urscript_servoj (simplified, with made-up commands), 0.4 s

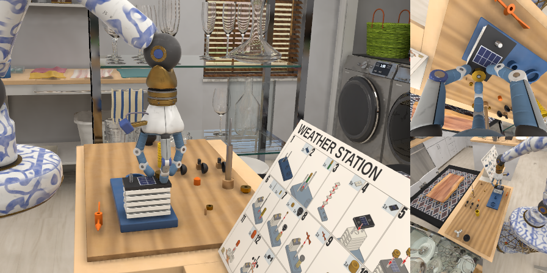R joints 46 25 18 105 -10 51 -112, 442 -228 1002, 0 0 -100, 1 100 0, 33, tips 0 -25 147, 21 13 146, -21 13 146. Torso joints 579. Base. Camera 281 -1132 1336, 26 93 -27, 96 -26 3
servoj([0.7962, 0.4446, 0.3207, 1.8313, -0.1721, 0.8961, -1.9577])
rq_move(195)
set_thumb([0.000, -0.025, 0.147])
set_index([0.021, 0.013, 0.146])
set_middle([-0.021, 0.013, 0.146])
set_torso([0.579])
set_base([0.000, 0.000, 0.0000])

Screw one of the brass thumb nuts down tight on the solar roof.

servoj([0.9272, 0.4681, 0.4877, 1.8323, -0.2711, 0.9106, -2.6016])
rq_move(238)
set_thumb([0.000, -0.015, 0.147])
set_index([0.015, 0.008, 0.147])
set_middle([-0.016, 0.009, 0.147])
set_base([0.000, 0.000, 0.0001])
